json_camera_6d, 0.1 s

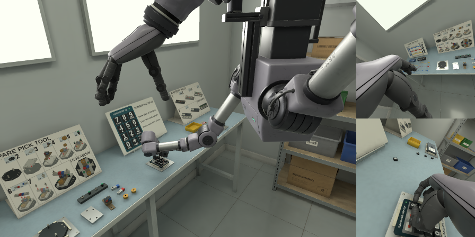R -117 241 1333, -14 85 51, 75 -25 61, 3, tips 15 32 109, 22 57 110, 5 44 67, -12 41 59, -28 39 54. L -86 -47 446, 3 92 39, 100 -2 -5, 96, tips 15 12 123, 26 -105 124, 5 -106 125, -16 -106 122, -40 -102 103. Base. Camera 759, -3 -92 -39
{"right": {"position": [-0.117, 0.241, 1.333], "rotation": [-0.647, -0.466, 0.603, 0.750, -0.245, 0.615], "gripper": 0.003, "thumb": [0.015, 0.032, 0.109], "index": [0.022, 0.057, 0.110], "middle": [0.005, 0.044, 0.067], "ring": [-0.012, 0.041, 0.059], "little": [-0.028, 0.039, 0.054]}, "left": {"position": [-0.086, -0.047, 0.446], "rotation": [0.036, -0.390, 0.920, 0.999, -0.015, -0.046], "gripper": 0.096, "thumb": [0.015, 0.012, 0.123], "index": [0.026, -0.105, 0.124], "middle": [0.005, -0.106, 0.125], "ring": [-0.016, -0.106, 0.122], "little": [-0.040, -0.102, 0.103]}, "base": [0.000, 0.000, 0.000]}

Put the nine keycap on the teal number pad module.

{"right": {"position": [-0.117, 0.242, 1.334], "rotation": [-0.647, -0.467, 0.603, 0.750, -0.245, 0.615], "gripper": 0.000, "thumb": [0.016, 0.034, 0.108], "index": [0.022, 0.055, 0.108], "middle": [0.005, 0.044, 0.067], "ring": [-0.012, 0.041, 0.059], "little": [-0.028, 0.039, 0.054]}, "left": {"position": [-0.086, -0.047, 0.446], "rotation": [0.036, -0.390, 0.920, 0.999, -0.015, -0.046], "gripper": 0.096, "thumb": [0.015, 0.012, 0.123], "index": [0.026, -0.105, 0.124], "middle": [0.005, -0.106, 0.125], "ring": [-0.016, -0.106, 0.122], "little": [-0.040, -0.102, 0.103]}, "base": [0.000, 0.000, 0.000]}
